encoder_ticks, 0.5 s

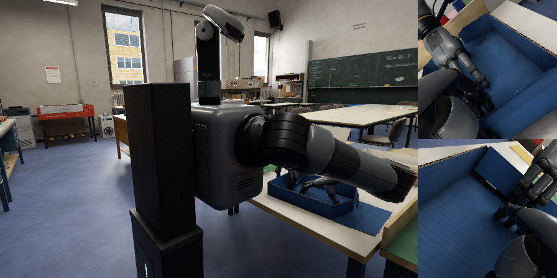R joints 55 39 -59 77 100 -62 -60, 590 -61 799, 0 2 -100, -8 100 2, 96, tips 17 -37 106, 32 130 106, 6 131 108, -20 130 104. L joints 52 52 -57 92 97 -60 -47, 576 111 838, 0 2 -100, -6 100 2, 35, tips 16 -22 123, 26 -72 124, 6 -74 126, -15 -73 121. Torso joints 629. Base. Camera -327 -502 1292, 58 79 -22, 80 -60 -2
2675,2495,1377,2929,3184,1338,1367,96,17,-37,106,32,130,106,6,131,108,-20,130,104,2645,2640,1399,3098,3157,1363,1511,35,16,-22,123,26,-72,124,6,-74,126,-15,-73,121,629,0,0,2048

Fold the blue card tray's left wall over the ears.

2674,2485,1372,2909,3183,1335,1361,96,18,-35,108,32,129,106,6,130,110,-21,131,104,2645,2636,1391,3088,3148,1361,1508,0,20,-52,114,25,-57,121,6,-59,121,-15,-68,120,628,0,0,2048
